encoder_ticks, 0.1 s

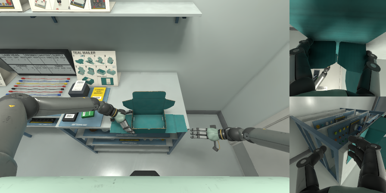R joints 46 67 -106 79 -6 35 20, 412 -347 847, 22 70 -68, -5 70 71, 56, tips 0 -39 145, 23 34 147, 0 34 146, -23 34 147. L joints 67 37 -117 79 -17 25 -47, 495 81 882, -5 -71 -70, 100 -5 -2, 126, tips 0 80 142, 23 -69 147, 0 -79 144, -23 -84 140. Torso joints 920. Base. Head 0 52. Camera 130 -2 1639, 61 0 -79, 0 -100 0
2575,2816,844,2948,1975,2445,2277,56,0,-39,145,23,34,147,0,34,146,-23,34,147,2813,2471,715,2946,1852,2335,1517,126,0,80,142,23,-69,147,0,-79,144,-23,-84,140,920,0,0,2048,2048,2640

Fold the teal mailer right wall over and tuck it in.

2532,2776,861,2873,2019,2517,2297,58,0,-39,145,23,36,147,0,36,147,-23,37,147,2811,2471,715,2945,1854,2330,1516,126,0,70,146,23,-63,149,0,-68,148,-23,-78,143,920,0,0,2048,2048,2640
